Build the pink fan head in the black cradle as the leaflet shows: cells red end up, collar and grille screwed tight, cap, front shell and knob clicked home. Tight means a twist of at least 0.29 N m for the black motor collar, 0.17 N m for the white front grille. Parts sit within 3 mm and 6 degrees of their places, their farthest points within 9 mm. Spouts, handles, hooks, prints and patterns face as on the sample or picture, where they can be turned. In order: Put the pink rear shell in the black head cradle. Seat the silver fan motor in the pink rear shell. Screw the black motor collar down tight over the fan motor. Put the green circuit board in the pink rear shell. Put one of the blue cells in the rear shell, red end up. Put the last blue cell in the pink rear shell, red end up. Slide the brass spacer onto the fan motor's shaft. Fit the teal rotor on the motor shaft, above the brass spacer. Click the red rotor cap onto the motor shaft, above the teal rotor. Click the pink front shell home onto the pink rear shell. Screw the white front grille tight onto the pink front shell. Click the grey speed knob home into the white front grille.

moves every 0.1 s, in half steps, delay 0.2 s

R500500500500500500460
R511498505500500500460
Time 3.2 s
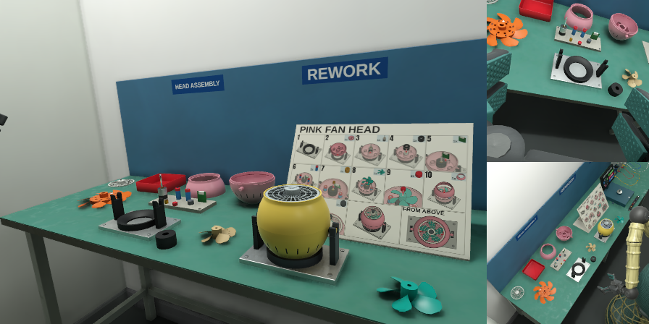C512 R361508426548558565581498441112e428401386

R527494515499502502460
R550498528497506503460
R573508541497508503482
R585514549497508503500
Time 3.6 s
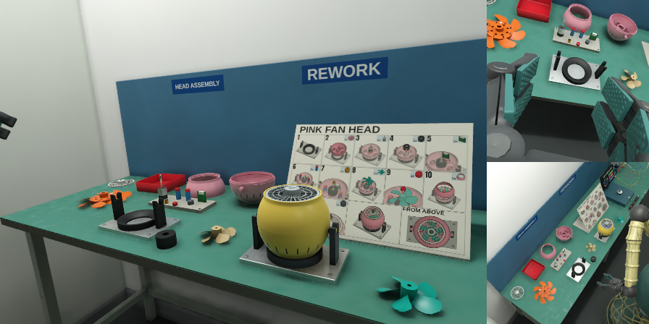C512 R366508429549559564580499440057e435401385

R591516553495506503500
R591520553496508505500
R591522551496508505500
R589522550497508503500
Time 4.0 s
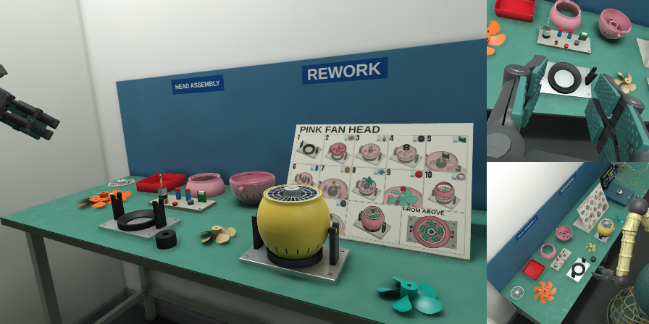C512 R386512441551563559576499435054e452405384

R589522550497508503500
R587522552497508503500
R589522552497508503500
R589524550497508503500
